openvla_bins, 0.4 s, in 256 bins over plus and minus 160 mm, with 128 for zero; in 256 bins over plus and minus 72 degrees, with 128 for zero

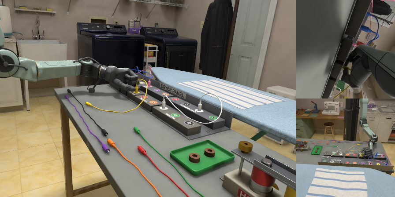R -51 -42 1028, 73 51 -46, 63 -24 74, 1, tips 20 43 129, 25 70 132, 8 54 75, -14 52 67. Base. Camera 329, 6 -95 -31

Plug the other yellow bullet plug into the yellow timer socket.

101 110 135 133 126 134 44 129 117 128 126 138 126 128 127 138 128 125 136 128 128 128
